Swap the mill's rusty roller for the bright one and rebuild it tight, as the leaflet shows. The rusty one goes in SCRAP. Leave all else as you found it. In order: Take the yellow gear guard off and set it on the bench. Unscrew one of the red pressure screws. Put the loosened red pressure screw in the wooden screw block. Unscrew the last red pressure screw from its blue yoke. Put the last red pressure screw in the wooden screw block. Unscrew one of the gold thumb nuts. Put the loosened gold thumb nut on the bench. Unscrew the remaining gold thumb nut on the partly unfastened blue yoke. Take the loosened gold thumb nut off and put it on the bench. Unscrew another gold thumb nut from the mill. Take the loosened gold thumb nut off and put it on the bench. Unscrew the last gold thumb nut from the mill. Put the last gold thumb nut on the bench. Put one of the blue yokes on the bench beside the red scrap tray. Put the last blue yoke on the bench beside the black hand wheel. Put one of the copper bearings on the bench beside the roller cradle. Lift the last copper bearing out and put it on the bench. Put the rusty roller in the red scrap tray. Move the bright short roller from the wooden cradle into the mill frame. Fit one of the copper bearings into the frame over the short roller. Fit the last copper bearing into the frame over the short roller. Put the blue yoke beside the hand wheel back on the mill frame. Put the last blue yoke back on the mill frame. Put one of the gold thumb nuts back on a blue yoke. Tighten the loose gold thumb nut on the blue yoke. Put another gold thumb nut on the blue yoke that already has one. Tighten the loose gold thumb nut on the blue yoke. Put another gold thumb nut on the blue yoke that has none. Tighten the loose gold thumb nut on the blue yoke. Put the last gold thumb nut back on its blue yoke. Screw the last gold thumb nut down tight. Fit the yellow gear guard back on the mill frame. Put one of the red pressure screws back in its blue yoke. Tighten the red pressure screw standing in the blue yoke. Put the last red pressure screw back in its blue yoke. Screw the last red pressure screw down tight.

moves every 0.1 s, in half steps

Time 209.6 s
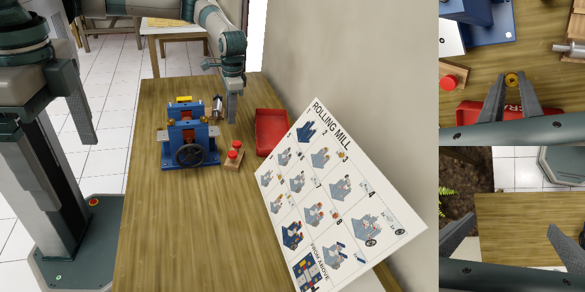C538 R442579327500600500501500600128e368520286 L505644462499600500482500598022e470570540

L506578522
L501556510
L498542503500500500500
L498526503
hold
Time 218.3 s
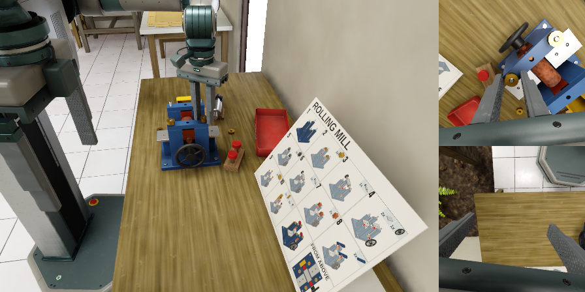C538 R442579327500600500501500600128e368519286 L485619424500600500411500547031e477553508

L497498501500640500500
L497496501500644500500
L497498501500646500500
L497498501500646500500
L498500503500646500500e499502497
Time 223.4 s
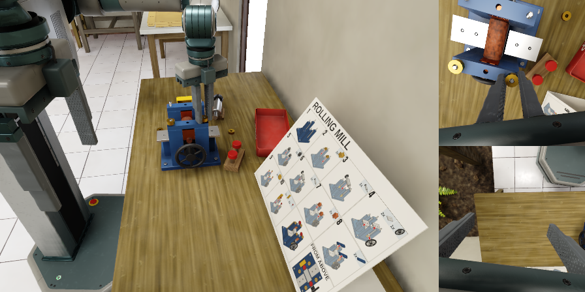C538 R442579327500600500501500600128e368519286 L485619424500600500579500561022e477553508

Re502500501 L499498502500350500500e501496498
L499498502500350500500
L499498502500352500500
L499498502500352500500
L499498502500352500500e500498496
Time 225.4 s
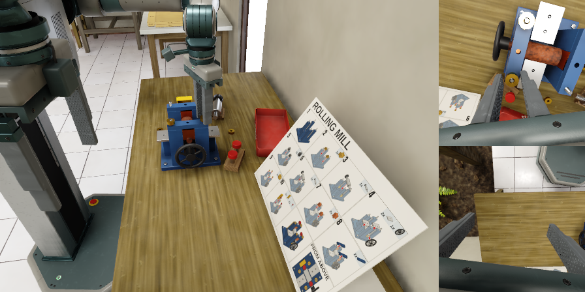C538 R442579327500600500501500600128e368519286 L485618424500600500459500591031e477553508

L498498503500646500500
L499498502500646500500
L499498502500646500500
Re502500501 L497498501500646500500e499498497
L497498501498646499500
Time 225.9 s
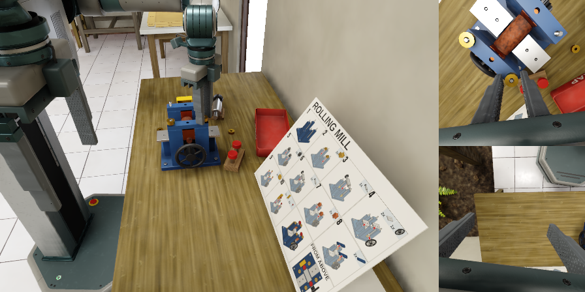C538 R442579327500600500501500600128e368519286 L485618424500600500548500588031e477553508

L496498502498646499500
L498498503500646500500
L498498503500646500500
L499498502500646500500e500498493
L497498501500644500500
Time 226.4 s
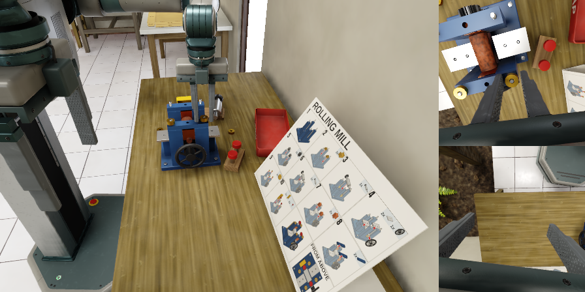C538 R442579327500600500501500600128e368519286 L485619424500600500600500494031e477554508

L497498501498644499500
L497498501498646499500
L498498503498646499500
L498498503500646500500e499496497
L498498503500646500500
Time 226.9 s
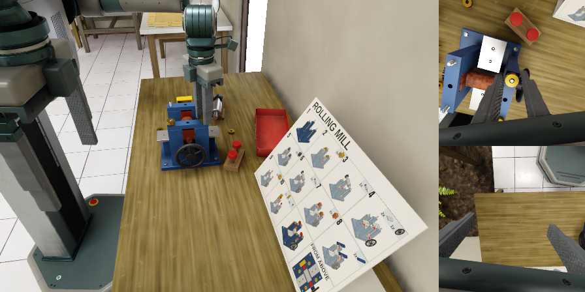C538 R442579327500600500501500600128e368519286 L485618424500600500546500411031e477554509

L499498502500646500500
L497498501500646500500
L497498501498646499500
L499498502498646499500e501502498
L498498503498640499500
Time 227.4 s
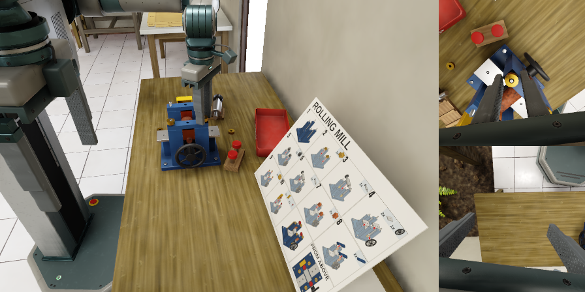C538 R442579327500600500501500600128e368519286 L485618423500600500457500410031e477554508

L498498503500616500500
L496498502500584500500
L497498501500550500500
hold
L499498502
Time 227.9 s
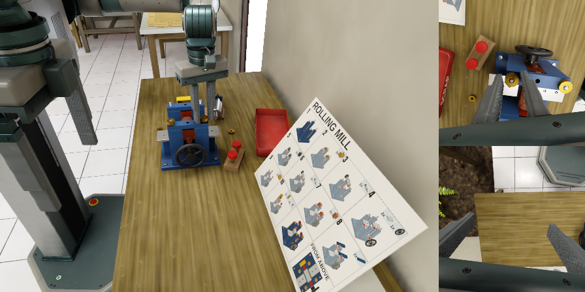C538 R442579327500600500501500600128e368519286 L485618424500600500409500458031e477554508

L499498502500502500487
hold
hold
hold
L498498503500492500494
L498498503500452500500
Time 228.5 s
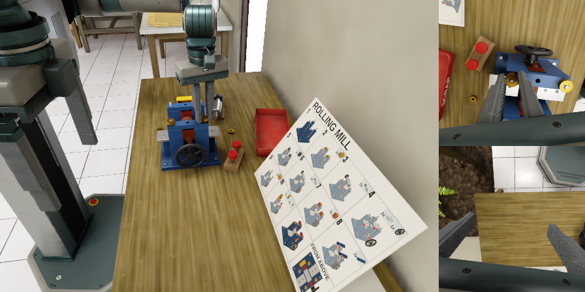C538 R442579327500600500501500600128e368519286 L485618424500600500409500458022e477554508

L498498503500408500500e501498498
L498498503500372500500
L498498503500358500500
L498498503500354500500e501498494
L499498502500352500500
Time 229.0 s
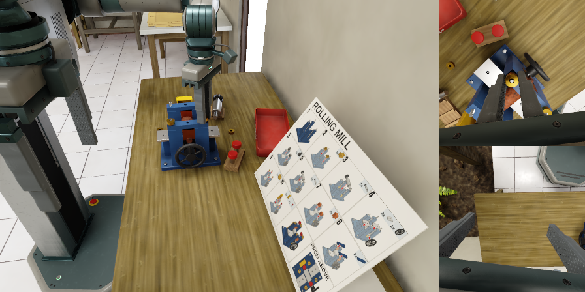C538 R442579327500600500501500600128e368519286 L485618424500600500457500410022e477554509

L499498502500352500500
L499498502500352500500e501498494
L499498502500352500500
L499498502500352500500
Re502500501 L498498503500352500500e500496496
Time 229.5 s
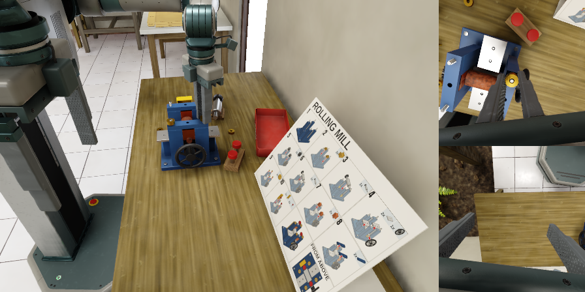C538 R442579327500600500501500600128e368519286 L485618424500600500565500424022e477554509

L498498503500352500500
L498498503500352500500
L499498502500352500500
L499498502500352500500e500500496
L499498502500352500500
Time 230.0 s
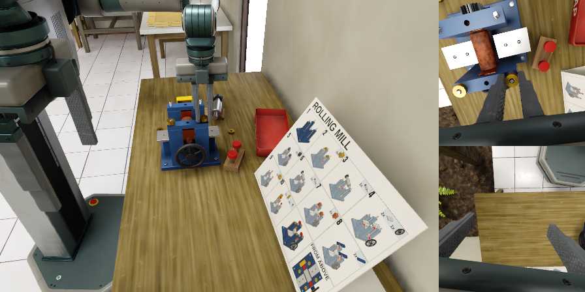C538 R442579327500600500501500600128e368519286 L485618424500600500598500518022e477553509

L499498502500352500500
L499498502500352500500e499496497
L499498502500352500500
L499498502500352500500
L499498502500352500500
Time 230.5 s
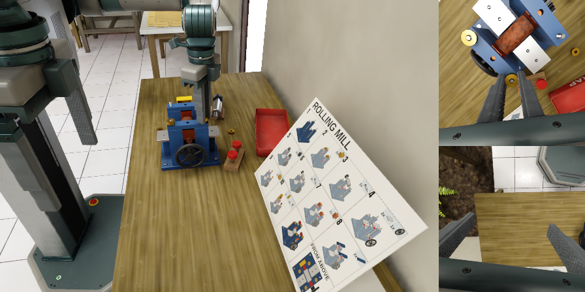C538 R442579327500600500501500600128e368519286 L485618424500600500534500594022e477553508

L499498502500352500500e500500496
L499498502500352500500
L499498502500352500500e499496497
L499498502500350500500
L498498503500358500500
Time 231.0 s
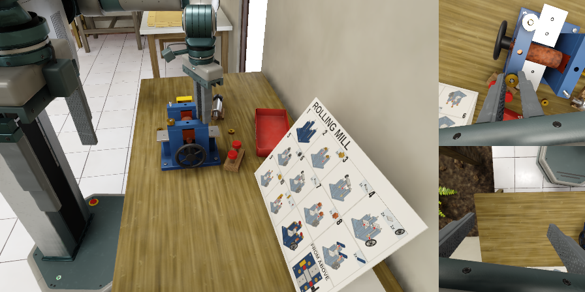C538 R442579327500600500501500600128e368519286 L485618424500600500436500577022e477552508

L498498503500398500500
L498498503500444500500
hold
hold
hold
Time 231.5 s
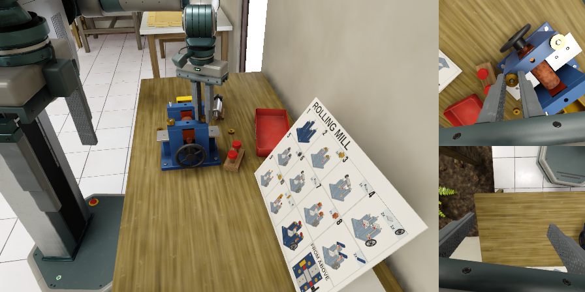C538 R442579327500600500501500600128e368519286 L485618424500600500409500541022e477553508

hold
L499498502500546500510e500498496
L499498502500590500509
L497498501500628500500
L496500502500640500500
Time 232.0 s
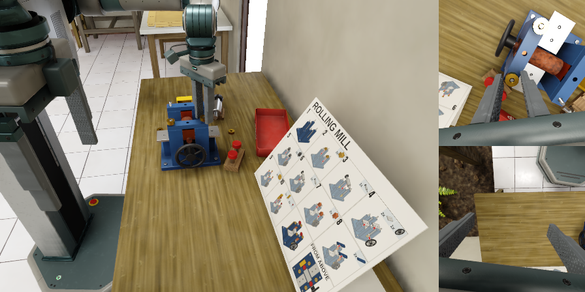C538 R442579327500600500501500600128e368519286 L485618424500600500438500578031e477552508

L496498502500646500500e499502497
L497498501500646500500
L497498501500646500500
L497496501500646500500e500498496
L499498502500646500500
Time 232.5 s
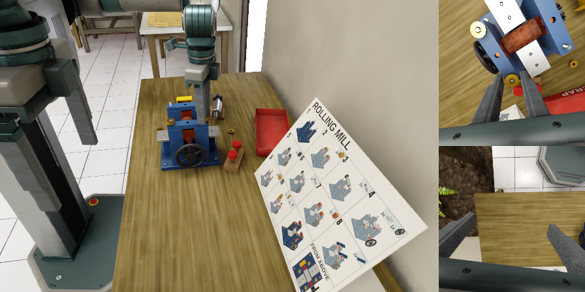C538 R442579327500600500501500600128e367519286 L485618424500600500525500597031e477553508

L498498503500646500500
L498500503500646500500
L498498503500646500500
L499498502500646500500e500502496
L497498501500646500500
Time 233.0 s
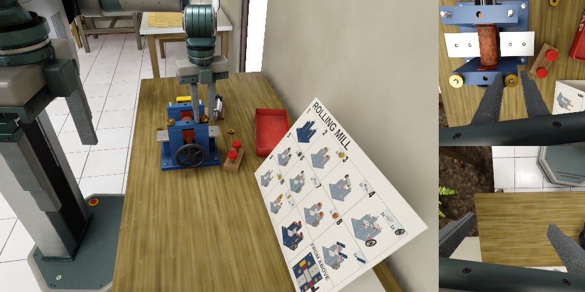C538 R442579327500600500501500600128e368519286 L485618424500600500598500518031e477553508

L497498501500644500500
L497498501500644500500e499496497
L499498502500646500500
L498496503498646499500
L498498503500646500500
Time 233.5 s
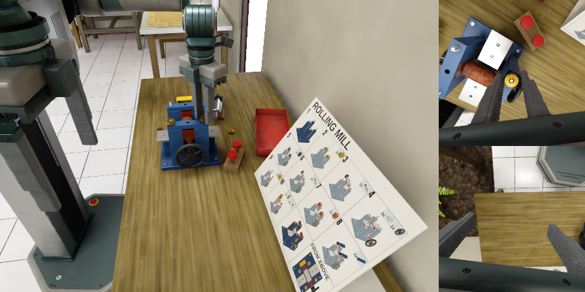C538 R442579327500600500501500600128e368519286 L485618424500600500566500425031e477553508

L498498503500646500500
L497498501500646500500
L497498501500646500500e501502498
L497498501498646499500
L498498503498646499500
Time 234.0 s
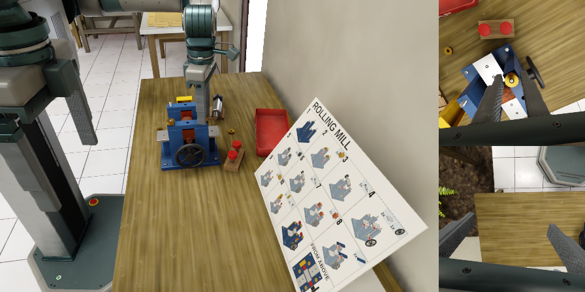C538 R442579327500600500501500600128e368519286 L485618423500600500470500405031e477554508

L498498503500646500500
L498498503500640500500e501500498
L499498502500616500500
L499498502500584500500
L499498502500550500500
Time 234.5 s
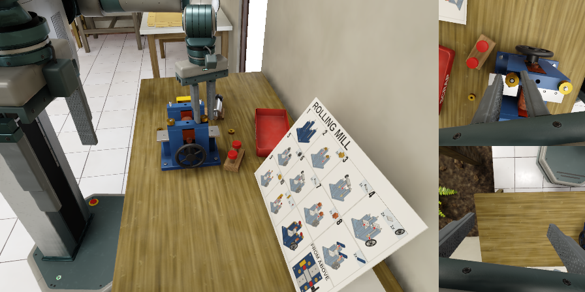C538 R442579327500600500501500600128e368519286 L485618424500600500409500458031e477554508

hold
hold
L497498501500500500487
hold
hold
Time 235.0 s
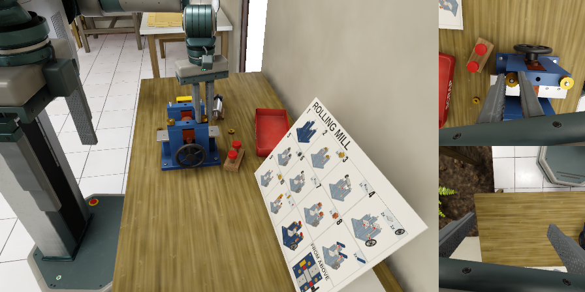C538 R442579327500600500501500600128e368519286 L485618424500600500407500464022e477554508

hold
L499498502500492500494
L499498502500454500500
L499498502500410500500e501498498
L499498502500374500500
L499498502500358500500
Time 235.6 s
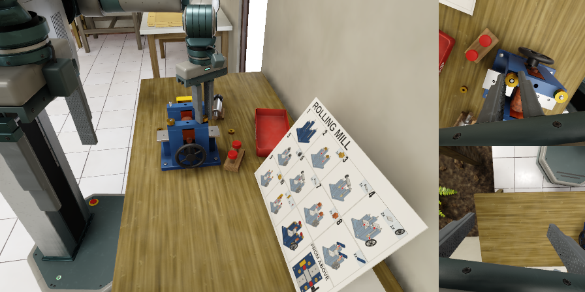C538 R442579327500600500501500600128e368519286 L485618424500600500427500431022e477554508

L499498502500354500500e501500498
L499498502500352500500
L499498502500352500500
L499498502501352498500e499494497
L499498502501352498500
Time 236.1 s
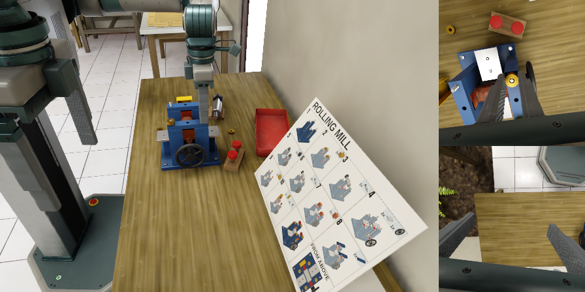C538 R442579327500600500501500600128e368519286 L485618424500600500512500401022e477554508

L499498502500352500500
L499498502500352500500
L498498503500352500500e499500497
L498498503500352500500
L498498503500352500500
